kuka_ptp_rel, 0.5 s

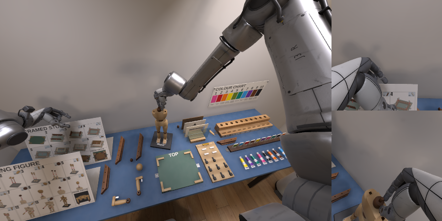R joints 118 43 -145 111 26 -22 126, 670 -113 342, -1 0 -100, 96 27 -1, 4, tips 16 34 133, 18 62 134, 7 47 72, -11 45 64. L joints 31 77 -40 110 59 -37 76, 671 377 341, 15 -56 -81, -96 -28 2, 34, tips 13 -16 134, 17 -86 136, 7 -47 80, -11 -43 71. Torso joints 859. Base. Head -13 42. Camera 137 -17 805, 72 -17 -67, -23 -97 0

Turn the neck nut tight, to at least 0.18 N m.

R: PTP_REL {A1 -8.81, A2 6.38, A3 7.41, A4 -13.70, A5 -16.50, A6 31.57, A7 -25.18}
R: GRIP(25.6)
R: SET_thumb({thumb_x -2.5, thumb_y -13.2, thumb_z 1.3})
R: SET_index({index_x -1.5, index_y 21.1, index_z 1.1})
R: SET_middle({middle_x 0.1, middle_y 1.0, middle_z 4.4})
R: SET_ring({ring_x 0.0, ring_y -1.0, ring_z 5.2})
L: PTP_REL {A1 -0.19, A2 0.16, A3 0.10, A4 0.18, A5 -0.06, A6 0.13, A7 0.10}
SET_base({forward 0.1, left 0.2, turn_left 0.05})
